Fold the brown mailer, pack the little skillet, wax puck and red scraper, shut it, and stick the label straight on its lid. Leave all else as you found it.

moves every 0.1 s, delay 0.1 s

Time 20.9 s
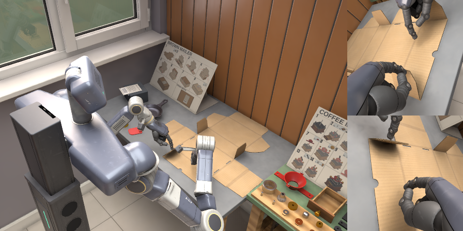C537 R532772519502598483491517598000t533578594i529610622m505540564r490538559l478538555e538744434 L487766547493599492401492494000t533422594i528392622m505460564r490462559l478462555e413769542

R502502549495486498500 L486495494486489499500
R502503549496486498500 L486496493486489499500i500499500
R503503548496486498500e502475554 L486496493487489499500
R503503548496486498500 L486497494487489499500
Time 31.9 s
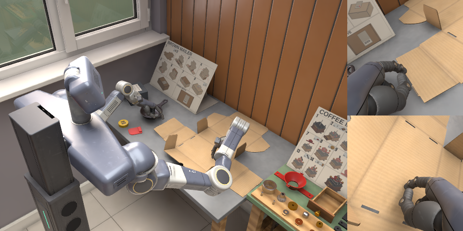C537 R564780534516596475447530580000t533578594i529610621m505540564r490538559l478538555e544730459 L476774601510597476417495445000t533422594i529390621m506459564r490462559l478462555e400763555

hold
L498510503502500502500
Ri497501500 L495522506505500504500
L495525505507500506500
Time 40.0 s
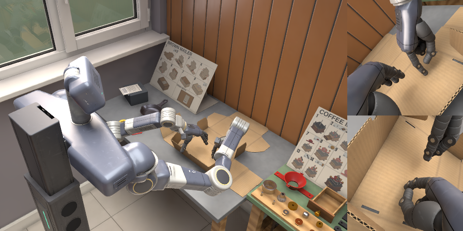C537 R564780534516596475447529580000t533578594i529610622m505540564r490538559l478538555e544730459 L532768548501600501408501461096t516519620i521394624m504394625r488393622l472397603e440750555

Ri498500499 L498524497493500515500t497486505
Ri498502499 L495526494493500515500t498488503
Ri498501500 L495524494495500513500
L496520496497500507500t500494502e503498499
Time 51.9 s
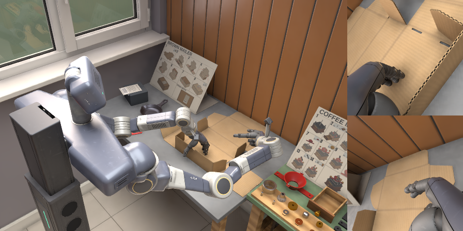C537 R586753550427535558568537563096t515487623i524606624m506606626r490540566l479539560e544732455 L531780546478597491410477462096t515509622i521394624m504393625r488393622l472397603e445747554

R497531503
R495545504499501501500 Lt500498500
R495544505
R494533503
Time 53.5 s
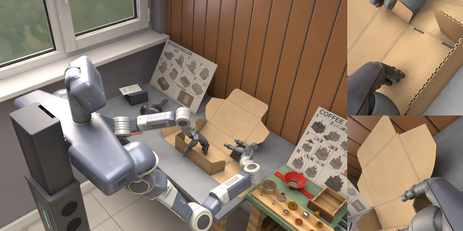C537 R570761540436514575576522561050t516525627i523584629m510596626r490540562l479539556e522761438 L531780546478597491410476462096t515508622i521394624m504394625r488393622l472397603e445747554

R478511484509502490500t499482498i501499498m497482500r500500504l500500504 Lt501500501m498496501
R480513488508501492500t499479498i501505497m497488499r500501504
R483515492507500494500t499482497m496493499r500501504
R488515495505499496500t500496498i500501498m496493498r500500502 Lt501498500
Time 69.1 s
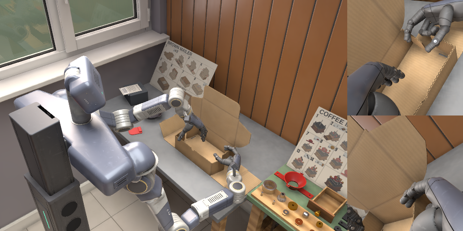C537 R560766534440513579579493561051t517514624i524580625m511580625r490541565l479539559e505770436 L525750546483598493403482482096t515512623i521395624m504394625r488394622l472397603e446739560

Rt497496500i500503500m496504500 L486473523498515491500t500496501i500503501m500504500r500504500l500502501
R499508501 L483487531498515490500t500490503i500505502m500501501
Rt496497500m495503500 L482498535499515490500t500497501i500503501m500501500l500501501
Ri500501500m494502501 L482503537499515490500t500495501i500504501m500502500r500503500l500503502
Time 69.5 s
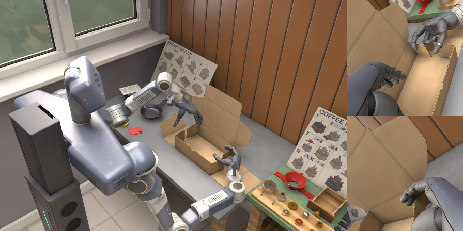C537 R560766534440513579579493561058t517510625i524583625m511583625r490541566l478539560e505770436 L519743559497600494400497505092t515505625i521399626m504396626r488398622l472398604e436741566

Rt496499500m493501501 L481505538498516490500t500486502i500508502m500505500r500505500l501505502
Rt495499500 L481506538498516490500t499498499i500499499m500504500l500502501
Rm492499500 L481505538499516490500t499501499i500502498m500505500r500505500l500502501
L481506539499515490500t500504498m500504500r500505500l500503502
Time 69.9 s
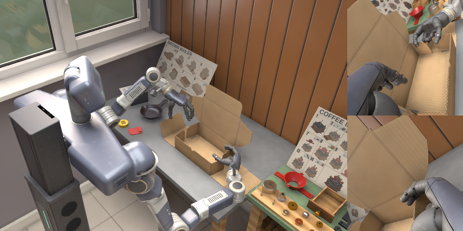C537 R560766534440513579579493561060t516509625i524583625m510584626r490541566l478539560e505770436 L510745576511599490405514529082t515500625i521405627m504402625r488403622l472401605e426745569

Rt499505499i500497500m496497499l500500499 L482506538499515490500t500499499i500504498m500505500r500505500l501507503
Rt500512499i499494500m497494499r500500497l500500498 L483507536500516491500t500497500i500501499m500505500r500505500l500503501
Rt500517498i499492500m497492499l501500497 L484510533500516491500t500491500i500504500m500510500r500505500l500505502
Rt499511499i499496500m497495500r500500497 L486514528499516490500t500495500i500505500m500510500r500505500l500506501
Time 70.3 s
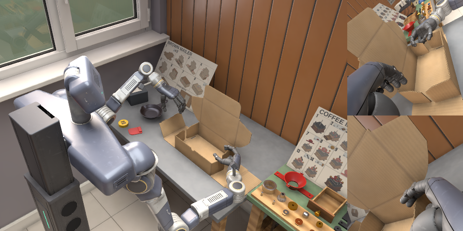C537 R560766534440513579579493561044t517519624i523578625m509578624r490541563l478539558e505770436 L503748592523596484418528550073t515497625i521410625m504409625r488410622l473409609e422743572

Rt499502500i500501500m497500500r500500497l501501498 L487518524499515490500t500491500i500510500m500508500r500510500l500510500
Rt498495501i500504500m497504501l501500498 L489521519499515490500t500489500i500511500m500506500r500511500l500509500
Rt498493501r500500497l500500498 L491521514500514491500i500505500m500505500r500505500l500503500
Rt498493501i500503500m497504501r500501498l500500498 L496512507500508495500t500497500i500504500m500505500r500504500l500501500
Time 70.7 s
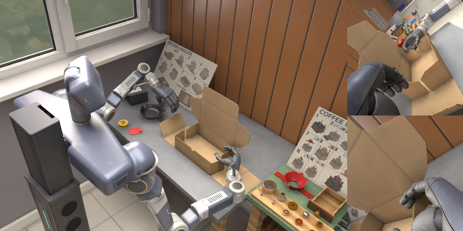C537 R560766534440513579579493561045t517519624i523579625m510579625r490541560l479540555e505770436 L498757601533591476437540566050t515485625i521421625m504419626r488421622l473420609e423738575

Rt498495500i500503500r500501499l500501499 Lm500501500
Rt498496500r500500501l500500501 Lt501489498i500508499m500503499
Rm496502500r500500502l500500502 Lt500499500i500501500m500501500
Rt497497500r500500503l500499502 L500501500t499500500m500502500
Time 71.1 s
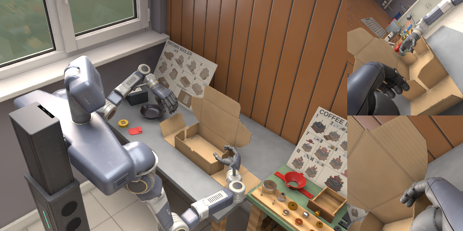C537 R560766534440513579579493561052t518514625i523581625m510581625r490541561l479540555e505770436 L498757601534591475439541568040t516479624i521426625m504422625r488423622l473420609e423737575

Ri500501500l500499502 Lt499502500i501500500r500502500l500501500
Rr500500502 L501505498t500497500i500502500l500503500
Rl501500501 L503511496t500499500i500501500m500501500l500501500
Rr500499501l501500501 L505515495t500497500i500501500m500501500r500504500l500504500
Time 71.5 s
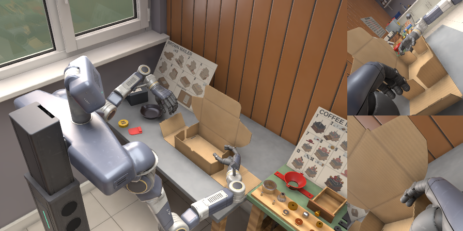C537 R560766534440513579579493561054t518513625i524582625m510582625r490541563l479539557e505770436 L498760600534591475439541568041t515480624i521426625m504423625r488424622l473422609e424738574

Rr500499501 L505516495499501499500t501484497i500509499m500505499r500506500l500506500
Rl500500501 L504516495t500496500i500505500m500505500r500504500l500504500
L504516495t500498501i500504500m500505500r500504500l500504500
L505516494t499502502i500502501m500504501r500503500l500504500
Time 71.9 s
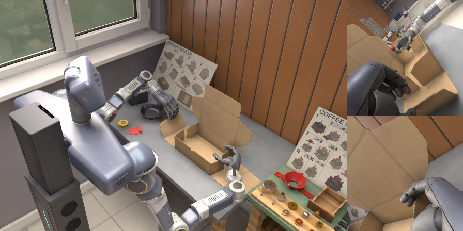C537 R560766534440513579579493561054t518513625i524582625m510582625r490540564l479539558e505770436 L500767598534590474440542568029t515474624i521431625m504429625r488430622l473427609e424740573

L505515494499500499500i500502500m500505500
Rr500500501 L503511497t501492498i500505499m500503499
L501504499t500500499i500501500m500502500
Lt500502500i500499500
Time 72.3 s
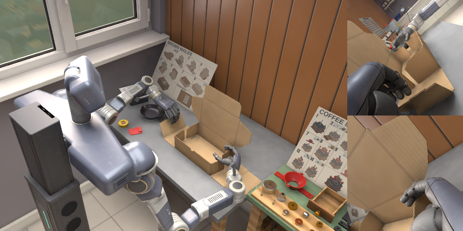C537 R560766534440513579579493561054t518513625i524582625m510582625r491540565l479539558e505770436 L502772597535590473440544567020t515469624i521435625m504433625r488432622l473431609e425742571

Lt500503501i500499501r500503500l500502500
Lt501491498i500504499m500501499
Lt500499500i500501500m500501500l500502500
Lt501489497i500506498m500504499
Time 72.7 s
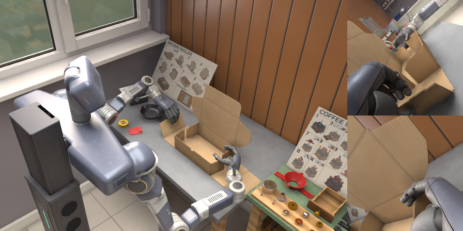C537 R560766534440513579579493561054t518513625i524582625m510582625r491540565l479539558e505770436 L501772597535590473440543567018t516468623i521436625m504434625r488435622l473433609e425742571

Lt502482494i500510497m500506498r500503500l500503500
Lt503471487i499516494m500509497
Lt503473486i499514494m500508497r500504500l500504500
Lt502483492i499512496r500505500l500505500
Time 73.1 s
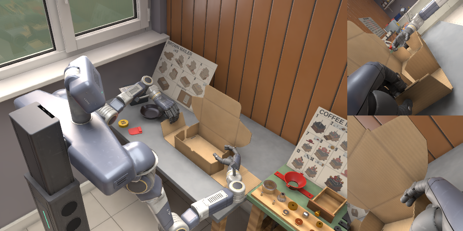C537 R560766534440513579579493561054t518513625i524582625m510582625r491540565l479539558e505770436 L501772597535590473440543567000t516454619i520442623m504441623r488438622l472436609e425742571

Lt502483492i500514495m500506499
Lt503480489i500517493m500507498r500505498
Lt504478487r500506498l501503499
Lt504475486i499519492m501509497
hold
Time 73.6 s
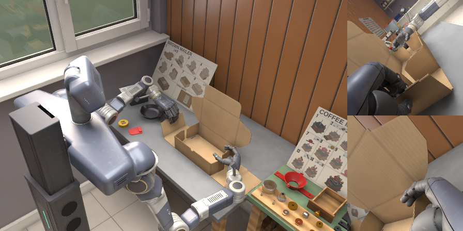C537 R560766534440513579579493561054t518513625i524582625m510582625r491540565l479539558e505770436 L501772597535590473440544567000t516455620i522444624m504443624r487442622l473440609e425742571

Lt504474485m501509496l500501500
Lt504472484i498519491m500509496
hold
hold
hold
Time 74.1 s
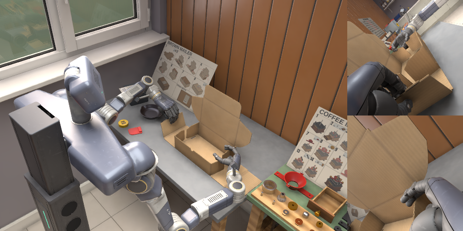C537 R560766534440513579579493561054t518513625i524582625m510582625r491540565l479539558e505770436 L501772597535590473441544568000t516455620i518444624m504443624r487442622l472440609e425742571

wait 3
L501500499
hold
L501500500
hold
L501499500
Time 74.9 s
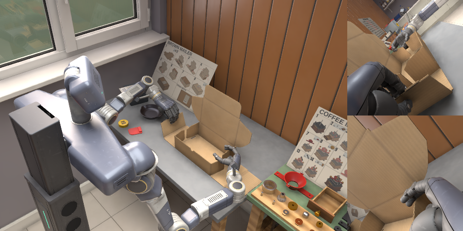C537 R560766534440513579579493561054t518513625i524582625m510582625r491540565l479539558e505770436 L501772597535590473440543568000t516455620i518444624m504443624r487442622l472440609e425742571

L503493497504500503500t504473485i501520491m500510495l499501500
L507483493508500507500e497498502
L509478490509499508500
L509478488509499508500
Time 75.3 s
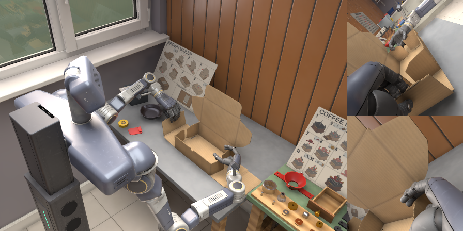C537 R560766534440513579579493561055t518513625i524582625m510582625r491540565l479539558e505770436 L504766594527594482437532571000t517456621i523445624m503444624r487442622l471440609e425741572

L511480487508499507500t503472483i496518491l500502500
L512481486508500507500
L513483485508500507500
L514484484508500507500t503471484i492516492m501508496l500504499
